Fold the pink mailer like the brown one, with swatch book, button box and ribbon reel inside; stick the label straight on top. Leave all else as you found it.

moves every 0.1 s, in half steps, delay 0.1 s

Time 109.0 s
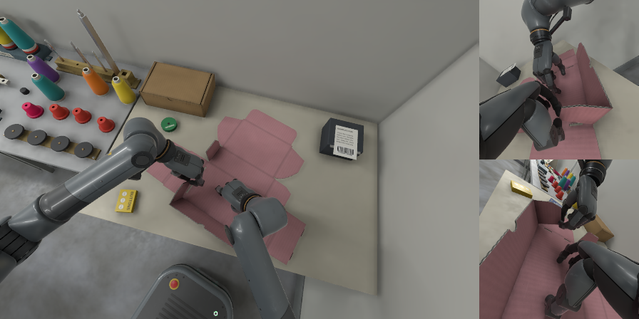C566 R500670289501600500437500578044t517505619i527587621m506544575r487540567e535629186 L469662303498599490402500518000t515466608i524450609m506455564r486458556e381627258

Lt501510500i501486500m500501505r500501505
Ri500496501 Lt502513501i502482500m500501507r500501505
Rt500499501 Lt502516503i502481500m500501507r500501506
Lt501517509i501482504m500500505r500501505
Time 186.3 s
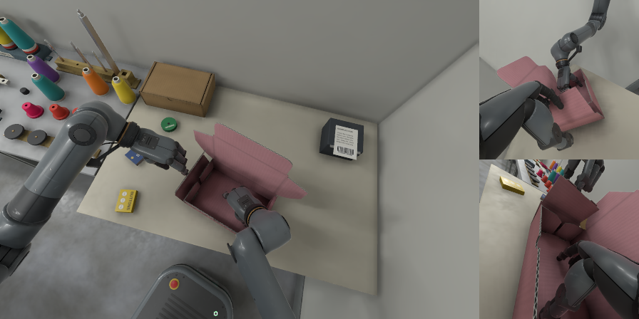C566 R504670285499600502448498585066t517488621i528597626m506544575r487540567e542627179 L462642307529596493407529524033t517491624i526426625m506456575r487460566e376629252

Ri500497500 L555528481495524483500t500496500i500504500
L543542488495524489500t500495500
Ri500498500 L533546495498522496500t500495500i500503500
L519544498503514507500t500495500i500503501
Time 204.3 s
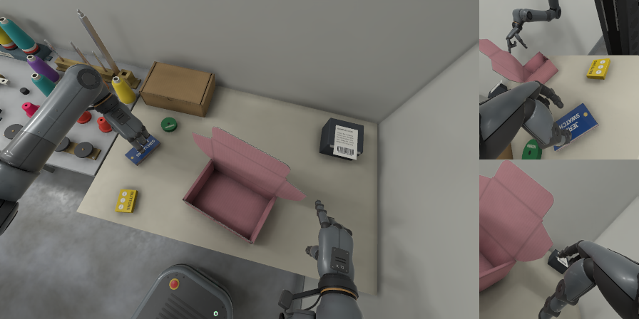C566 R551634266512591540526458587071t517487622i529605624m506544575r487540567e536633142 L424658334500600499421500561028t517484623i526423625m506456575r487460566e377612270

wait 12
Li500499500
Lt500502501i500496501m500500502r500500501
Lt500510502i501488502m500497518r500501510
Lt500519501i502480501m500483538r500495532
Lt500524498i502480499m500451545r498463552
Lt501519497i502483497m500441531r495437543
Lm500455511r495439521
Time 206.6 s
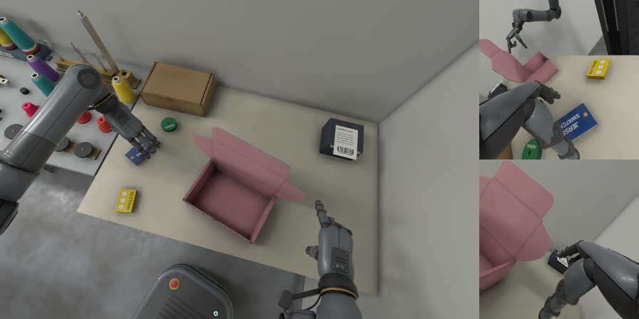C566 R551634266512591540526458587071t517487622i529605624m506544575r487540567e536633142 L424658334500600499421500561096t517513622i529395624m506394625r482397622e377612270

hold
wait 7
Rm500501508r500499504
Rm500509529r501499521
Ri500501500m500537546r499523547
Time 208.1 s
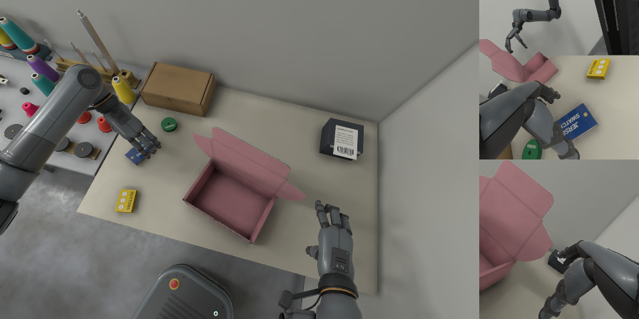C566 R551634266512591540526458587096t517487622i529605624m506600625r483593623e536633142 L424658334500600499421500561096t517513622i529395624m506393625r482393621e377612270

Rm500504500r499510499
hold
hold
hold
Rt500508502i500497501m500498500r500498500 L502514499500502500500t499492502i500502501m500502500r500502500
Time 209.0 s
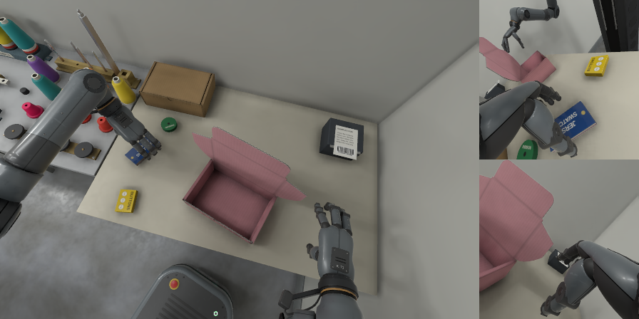C566 R551634266512591540526458587085t517497624i528596626m506600625r483599621e536633142 L424662334500600499422501562084t517503624i528404625m506401625r483401621e378613270

R500500500t499504500i500501499m500495500r500496500 L502522499t500499500i500499500m500499500r500503500
Rt500503500i500501500m500499500 L501518497500502500500t500494501i500504500m500501500
Rt500509501i500495501m500497500 L499512498t500501500i500499500m500501500
Rt500502500i500498500m500499500 L500510500t500496500i500501500m500502500
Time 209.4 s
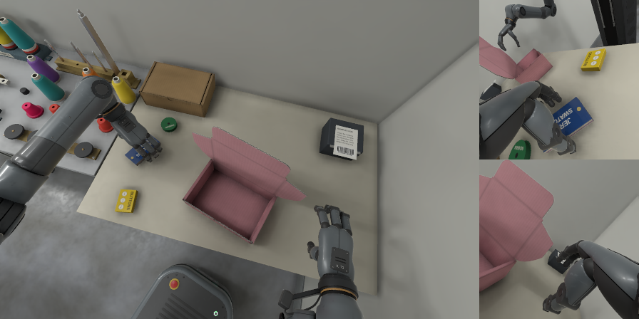C566 R551634266512591540526458587075t517501624i528592625m506593625r483593621e536633142 L424667334501600500422501563079t517501624i528406625m506405625r483406621e379614270

Rt500507500i500495500m500497500r500499500 L500510500t500492500i500503500m500503500
Rt500497500i500502500m500499500 Lt501487501i500506501m500504500
Rt500496500i500502500 L500504500t500492500i500504500
Rm500501500 Lt500497500m500501500
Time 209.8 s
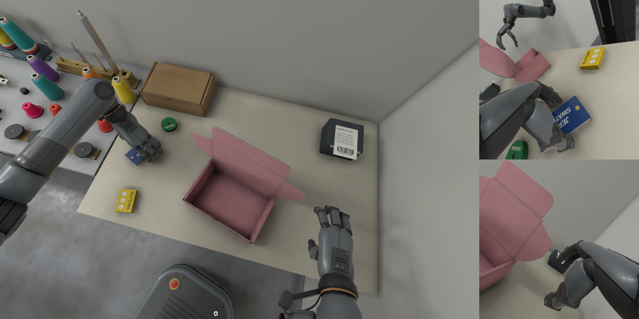C566 R551634266512591540526458587066t517507624i527588625m506590625r483591621e536633142 L424669334500600500423500563069t517494624i528409625m506408625r483407621e379614270

Lt500501500i500500499
Lt500499500i500501500m500503500r501508500
Lt500494500i500503500m500504500
Lt500490499i500505500m500505500
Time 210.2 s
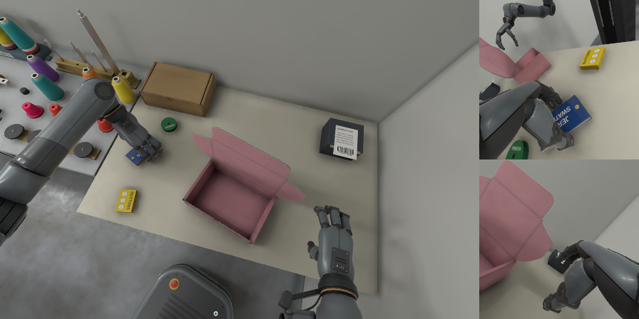C566 R551634266512591540526458587072t517502624i528590625m506591625r483591621e536633142 L425669334500600500423500563065t517492624i527412625m506410624r484411621e379614270

Lt500489499i500505500m500504500r500503500
Lt501489499i500506500m500505500r500504500
Lt501490499i499508500m500507500r501506500
Lt501490499i499509500m500507500r501506500
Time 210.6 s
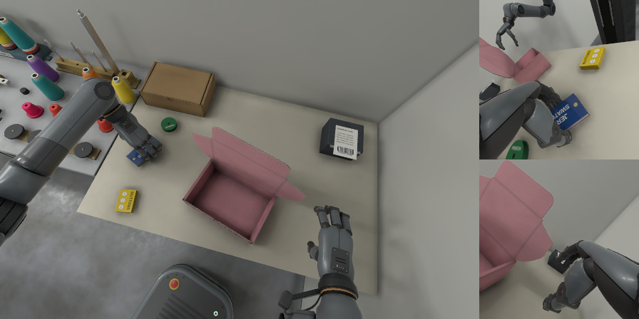C566 R551634266512591540526458587072t517502624i528590625m506591625r483591621e536633142 L424669334500600500423500563053t517485624i527415625m506415624r484416621e379614270

L500496500t501489498i499508499r500502500
L503452497t500488498i499508499
L516406491e467472505
L548408469500498500500e470478500
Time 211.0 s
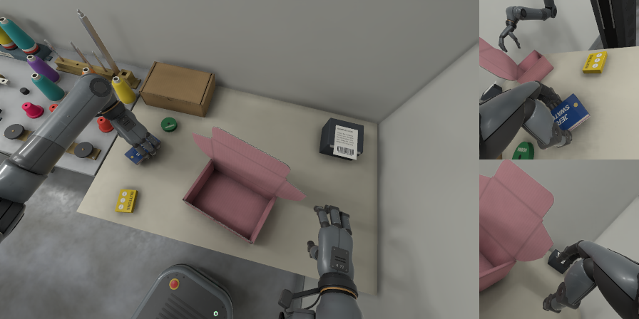C566 R551634266512591540526458587072t517502624i528590625m506591625r483591621e536633142 L425662333500600500423500563051t517486623i527418625m506418625r484418621e378614270

L579434445500494500500
L596456435500490500500
L602464433500490500500
L602470432497492499500
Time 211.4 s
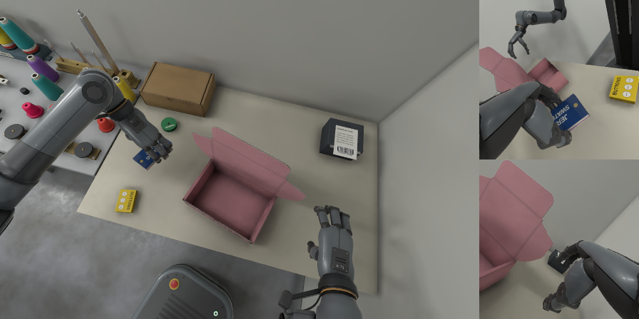C566 R551634266512591540526458587072t517502624i528590625m506591625r483591621e536633142 L442648321500600501420499559051t516486623i527418625m506418625r484418621e374613268

L602472432499492498500
L605480435499492498500
L606492437499492498500
L608498436500490500500
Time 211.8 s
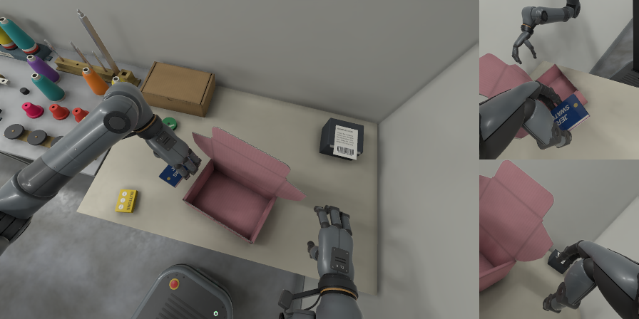C566 R551634266512591540526458587072t517502624i528590625m506591625r483591621e536633142 L465643307500600500416500554051t516486623i527418625m506418625r484418621e380617268

L608502438500490500500
L602520443499492498500
L588546451499494498500t502487499i500506500
L554582475
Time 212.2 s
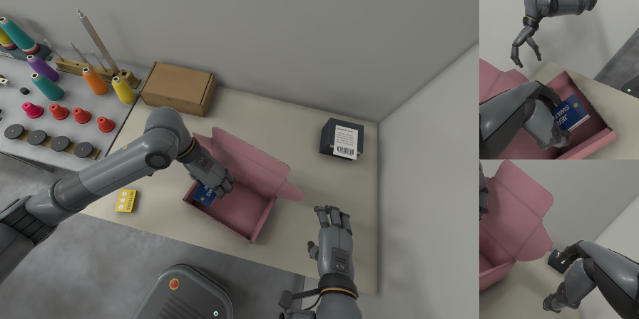C566 R551634266512591540526458587072t517502624i528590625m506591625r483591621e536633142 L487646294500600499413500549051t516486623i527418625m506418625r484418621e392621268

L520608496
R498500501 L502598504502500499500
R496500502 L497570503
R500500500 L496536502
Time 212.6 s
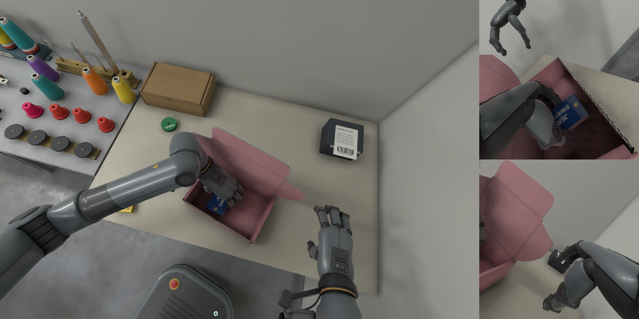C566 R551634266512591540526458587072t517502624i528590625m506591625r483591621e536633142 L493665292500600500412500548051t517485624i527417625m506418625r484418621e396626264

L498512501
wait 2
Lt500491499i500505499
R500500500 Lt500497500i500502500m500501500r500501500
Lt500501500i500499500m500499500r500499500
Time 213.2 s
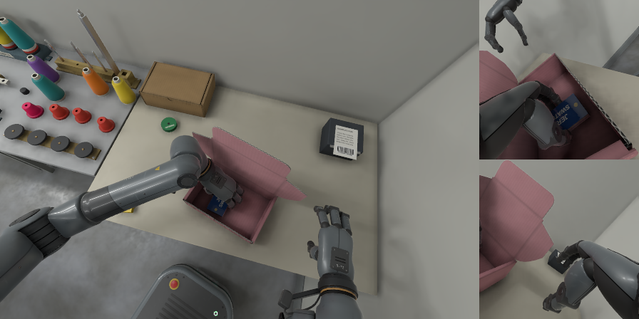C566 R551634266512591540526458587072t517502624i528590625m506591625r483591621e536633142 L493668292501600500412501548052t517486624i527417625m506418625r484418621e396627263

Lt500501500i500498500m500498500r500498500
Lt500502500i500498500m500497500r500497500
Lt500502500i500497500m500497500r500497500
Lt500508500i501494500m500494500r499494500
Lt500511500i501490500m500491500
Lt500512500i501490500m500491501
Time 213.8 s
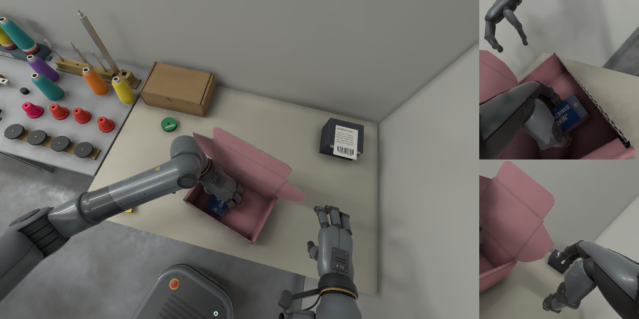C566 R551634266512591540526458587072t517502624i528590625m506591625r483591621e536633142 L493668292500600500412500548058t517489624i527415625m506415624r484414621e396627263

Lt500506500i501491500m500492501
Lt500500499i500497500
Lt500497500i500503500m500493500
L500504500i499506500m500494500
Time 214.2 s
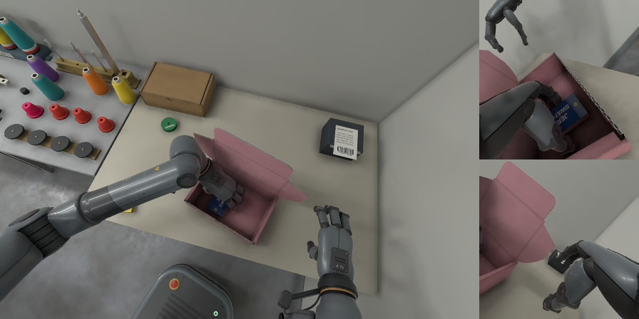C566 R551634266512591540525458587072t517502624i528590625m506591625r483591621e536633142 L493668292501600500412501548076t517499624i528404625m506410624r484410621e396627263

hold
L500502500i500503500
L498492501
L498474501t500499500i500499500m500499500
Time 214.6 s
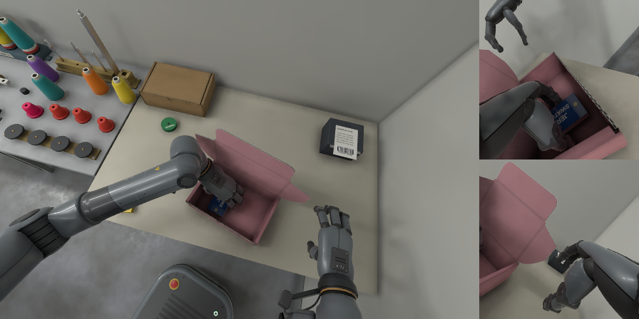C566 R551634266512591540526458587072t517502624i528590625m506591625r483591621e536633142 L493668292501600500412501548072t517496624i528410625m506406624r484410621e396627263

L497432499t500494500i500502500m500503500
L491398495500498500500t500489500i500505500m500506500
L466396491500494500500t500501500i500501500
R498500501 L436414488498490501500t500505500i500498500
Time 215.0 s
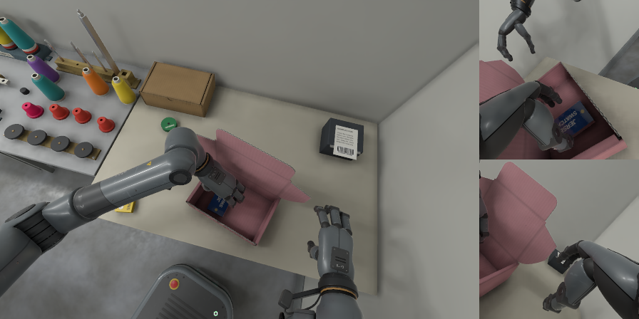C566 R551634266512591540526458587072t517502624i528590625m506591625r483591621e536633142 L492655292500600500412500547065t517491624i527412625m506407624r484410621e395624266

L404452489498484501500e420504471
L383486487498480501500e401510447
L374500486498480501500e393504433
L374504486500480500500e396498425
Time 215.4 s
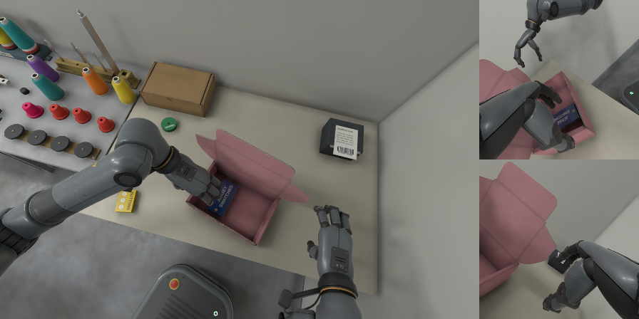C566 R551634266512591540526458587072t517502624i528590625m506591625r483591621e536633142 L473643289501600500407501537069t517496624i527410625m506410624r484410621e378624260

L377516492501478502500e405494415
R501500497 L379528497499478503500e418492409
L382542503499480503500e431492405
R500500500 L383552507499480503500
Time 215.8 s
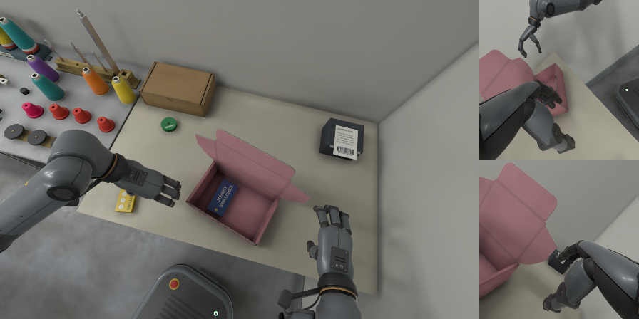C566 R551634266512591540525458587072t517502624i528590625m506591625r483591621e536633142 L447645287501600500402501522070t517496624i528410625m506410624r484410621e358623242

L386554508498480501500
L392552507498480501500
L432534503501488502500
hold
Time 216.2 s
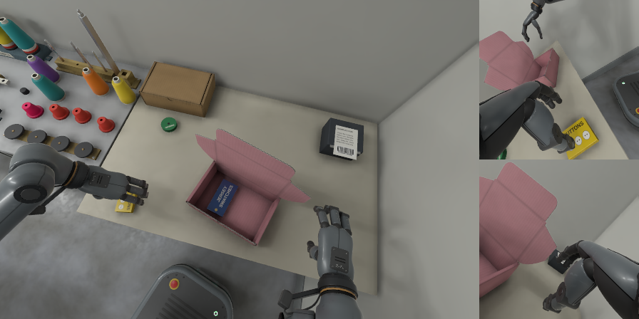C566 R551634266512591540526458587072t517502624i528590625m506591625r483591621e536633142 L422657289501600499400501507070t517496624i528410625m506410624r484410621e348621222

hold
L503500501
L500504500
L498532501
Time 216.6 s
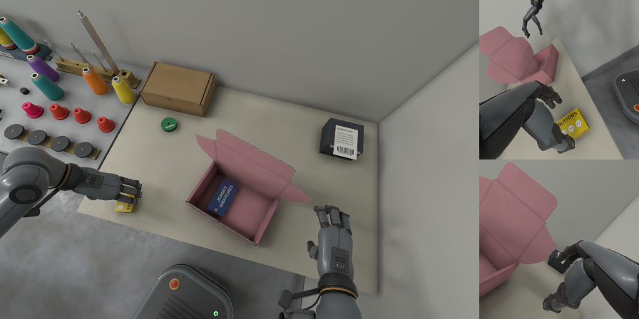C566 R551634266512591540526458587072t517502624i528590625m506591625r483591621e536633142 L420658289500600500400500505070t517496624i528410625m506410624r484410621e347621220

L498558501
L500554500
L500536500
L499516498
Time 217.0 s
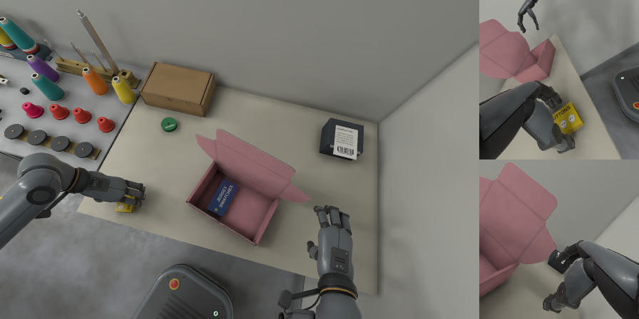C566 R551634266512591540526458587072t517502624i528590625m506591625r483591621e536633142 L419667289500600500400500505070t517496624i528410625m506410624r484410621e348622219

hold
hold
hold
Lt500495500i500505500m500506501r500505500
Lt500489500i499511500m500511501r501510500
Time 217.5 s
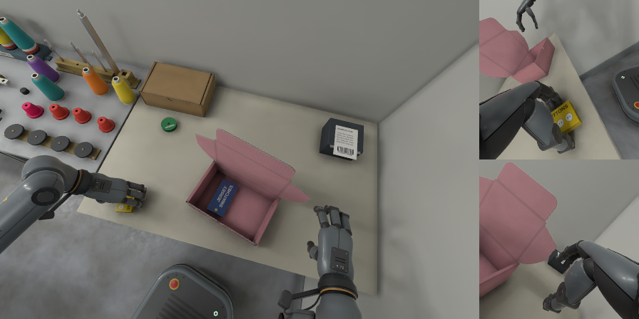C566 R551634266512591540526458587072t517502624i528590625m506591625r483591621e536633142 L419669289501600500400501505070t517496624i528410625m506410624r484410621e348623219

Lt500488500i499511500m500512500r501511500
Lt500489500i499511500m500512500r501511500
L498506501t500499500i500501500m500500499r500505500
Lt500494500i500504500m500499500r500504499
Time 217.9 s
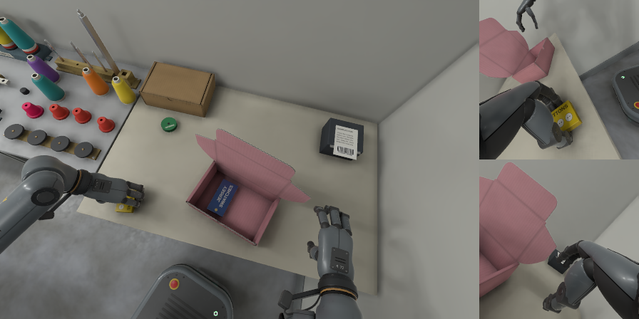C566 R551634266512591540526458587072t517502624i528590625m506591625r483591621e536633142 L419669289501600500400501505052t517488624i527419625m506420625r485420621e348623219

Lt501489498i500506499m500501499
Lt501487498i499507499
Lt501487498i499509499m500505500
Li499510499
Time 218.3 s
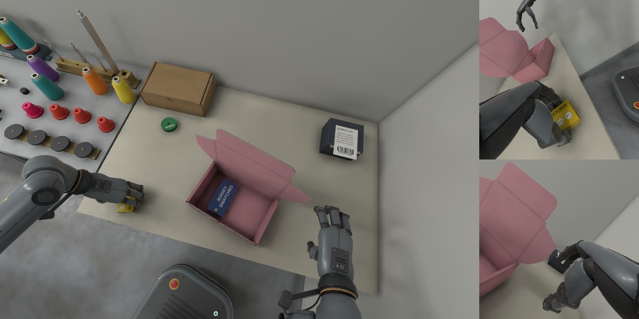C566 R551634266512591540526458587072t517502624i528590625m506591625r483591621e536633142 L420669289501600500400501505046t517484623i526421625m506422624r485424621e348623219

Lt500488499m500504500
Lr500503500
hold
L500478500
L504432500
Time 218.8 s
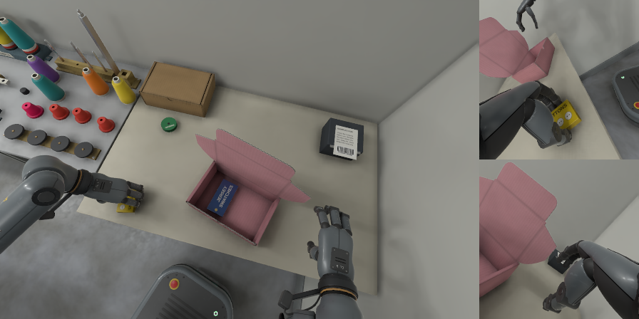C566 R551634266512591540526458587072t517502624i528590625m506591625r483591621e536633142 L420668289500600500400500505045t517484624i526423625m506423624r485424621e348623219

L530406500500504500500
L569420494500512500500
L597440493500518500500e531508578
L608456493498520501500e543512586
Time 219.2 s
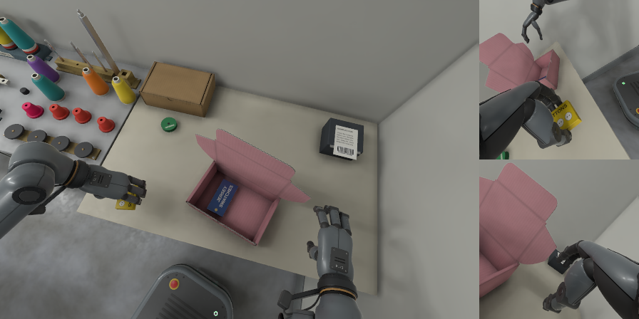C566 R551634266512591540525458587072t517502624i528590625m506591625r483591621e536633142 L429652288500600500401500511045t517485624i526423625m506423624r485424621e348621226

L614464492500520500500e554510590
L614470492499518498500e564510588
L617476498499518498500e576508585
L617488504499520498500e589506580
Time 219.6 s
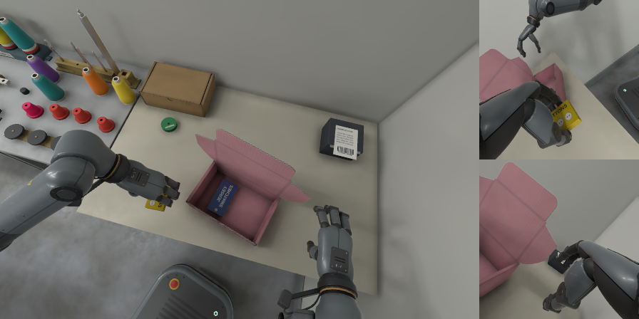C566 R551634266512591540526458587072t517502624i528590625m506591625r483591621e536633142 L454644287499600500403500526045t517485624i526423625m506423624r485424621e360623246

L619496510499520498500e598504571
L619500510501520497500
L618508510501518497500
L611522511501518497500
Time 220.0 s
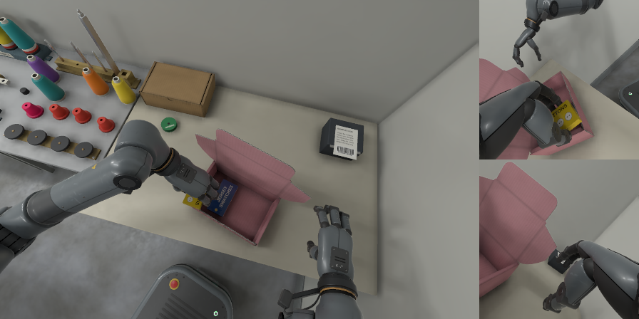C566 R551634266512591540526458587072t517502624i528590625m506591625r483591621e536633142 L479643288499600500408499540045t517485624i526423625m506423624r485424621e381623262

L587550510501516497500
L549586507
L518598506
L502578504
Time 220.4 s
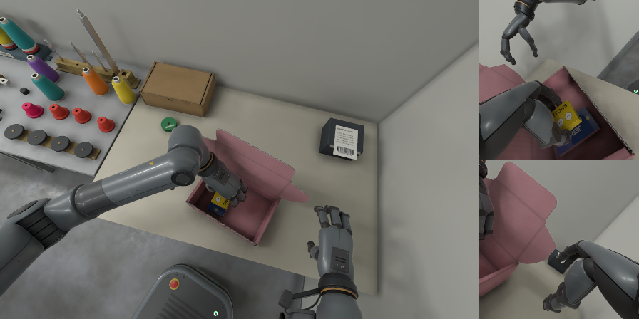C566 R551634266512591540526458587072t517502624i528590625m506591625r483591621e536633142 L495656290499600500412499548045t516485624i526423625m506423624r485424621e397623267

L499548503
R500500500 L500522500
R502500499 L502506499500500500500
hold
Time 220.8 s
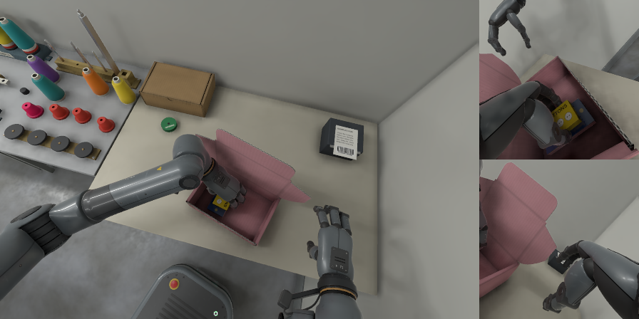C566 R551634266512591540526458587072t517502624i528590625m506591625r483591621e536633142 L495664291500600500412500548045t517485624i526423625m506423624r485424621e397626265

hold
Lt501493500i500504500m500501500r500501500
Lt500499500i500500501m500500501r500499500
L500504500t500501500i500499500m500499500
Lt500501500i500498500m500498500r500498500
Lt500502500i500498500m500497500r500497500
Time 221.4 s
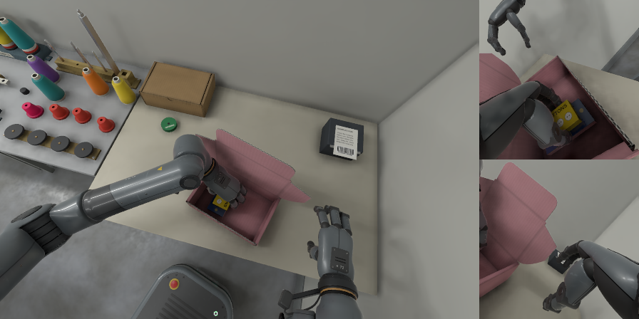C566 R551634266512591540526458587072t517502624i528590625m506591625r483591621e536633142 L495665291500600500412500548048t517487624i526422625m506422625r485424621e398626265

Lt500503500i500497500m500497500r500497500
Lt500509500i501492500m500492500r499490500
Lt500515500i501487500m500487500r499486500
Lt500516499r499488500
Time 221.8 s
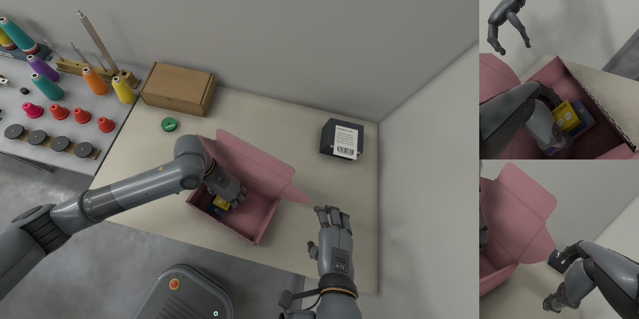C566 R551634266512591540526458587072t517502624i528590625m506591625r483591621e536633142 L496665291500600500412500548059t516491624i527416625m506416625r484417621e398626265

Lt500510499
R498500501 L498500501t500501500
Lt500497500
hold
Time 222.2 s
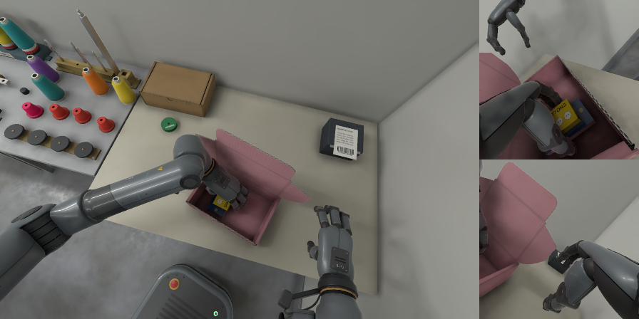C566 R551634266512591540526458587072t517502624i528590625m506591625r483591621e536633142 L495665291500600500412500548079t516503623i528407625m506407625r483407621e397626265

R502500499 L502498499
Lt500499500
hold
L500494500
L500484500
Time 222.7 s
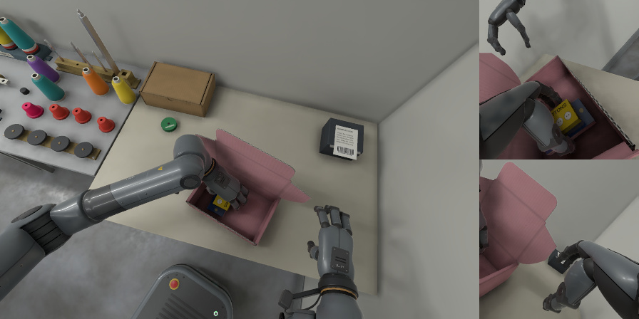C566 R551634266512591540526458587072t517502624i528590625m506591625r483591621e536633142 L495665291500600500412500548076t517500623i528407625m506407625r483407621e398626265

L499454498
L496416495
L477404503500496500500
L448420520500490500500
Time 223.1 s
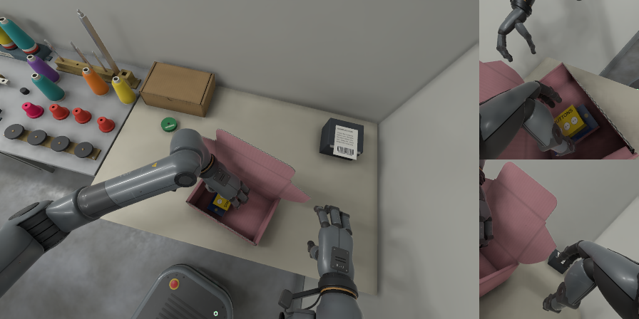C566 R551634266512591540526458587072t517502624i528590625m506591625r483591621e536633142 L495658291500600500412500548076t517500623i528407625m506407625r483407621e397624267

L422450536498484501500
L404480545498480501500e433500481
L398496550500478500500
L396502551500478500500
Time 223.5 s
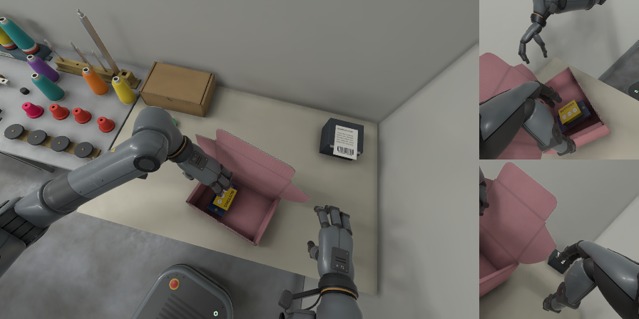C566 R551634266512591540526458587072t517502624i528590625m506591625r483591621e536633142 L480643297500600500407500538076t517500623i528407625m506407625r483407621e386621266

L402502560500478500500
L411504571499476503500
L425506584499476503500
L439508596501478502500
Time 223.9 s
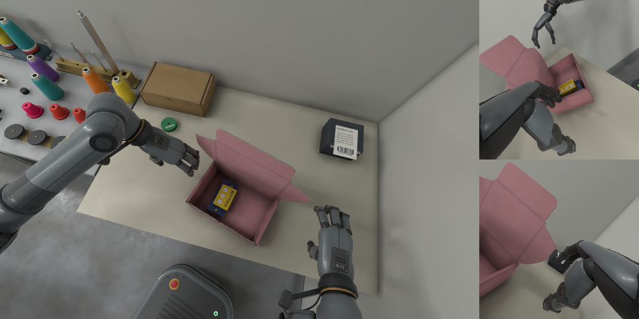C566 R551634266512591540525458587072t517502624i528590625m506591625r483591621e536633142 L461643308501600500403501523076t517500623i528407625m506407625r483407621e372620261

R500500500 L448510603500478500500
L453512603500478500500
L463522603501478502500
L478536601503478501500
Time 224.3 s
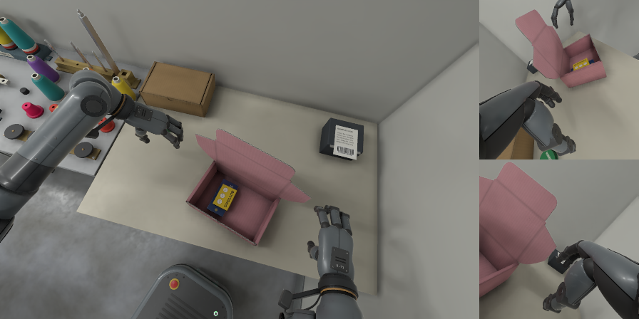C566 R551634266512591540526458587072t517502624i528590625m506591625r483591621e536633142 L446645332501600499400501504076t517500623i528407625m506407625r483407621e373616266

L491550600503478501500
L499558600503478501500
L504548575503482501500
L503524533
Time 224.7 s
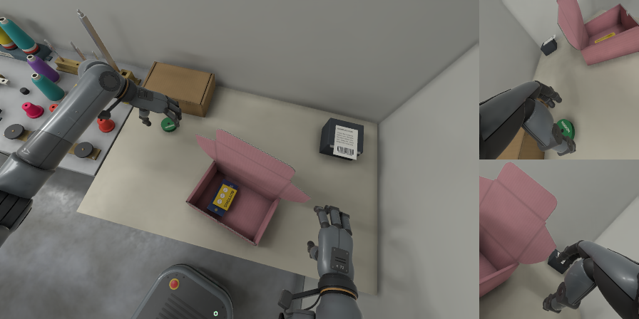C566 R551634266512591540526458587072t517502624i528590625m506591625r483591621e536633142 L443654352501600499401500489076t517500623i528407625m506407625r483407621e385612274

L503504507503498501500
R497498499 L499498498
hold
L501518502
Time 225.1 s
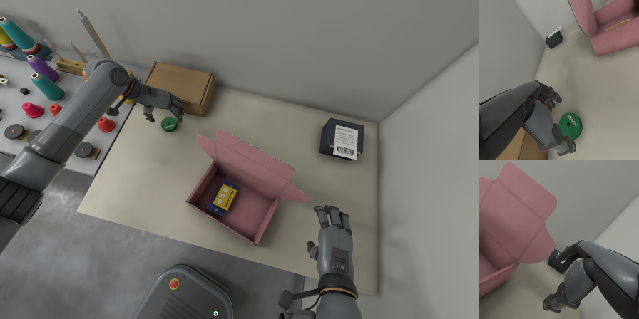C566 R551634266512591540526458587072t517502624i528590625m506591625r483591621e536633142 L444658359500600500401500483076t517500623i528407625m506407625r483407621e388610276

R502500499 L503548503
L503560503
L501544502
L501524502
